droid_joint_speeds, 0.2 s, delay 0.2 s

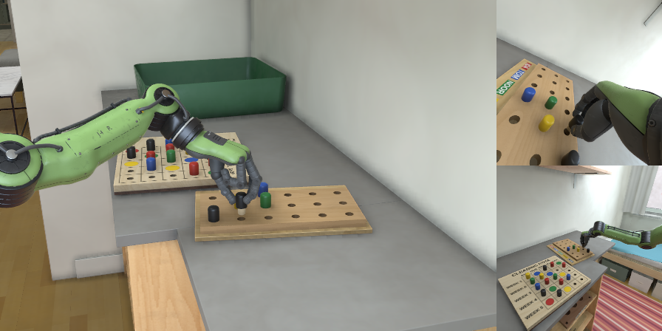R joints 12 44 92 -79 62, 511 -542 872, 11 -20 -97, 46 -86 23, 15, tips 15 32 124, 24 61 126, 6 61 125, -10 40 60. Torso joints 680. Base. Camera -211 -1211 1299, 70 63 -35, 66 -75 -1

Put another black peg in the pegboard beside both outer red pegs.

[0.11, -0.30, 0.26, 0.05, -0.54, 1.00, 0.000, 0.000, 0.000, 0.000, 0.000, 0.000, 0.000, 0.000, 0.000, 0.000, 0.000, 0.000, 0.000, 0.000, 0.000, 0.00]
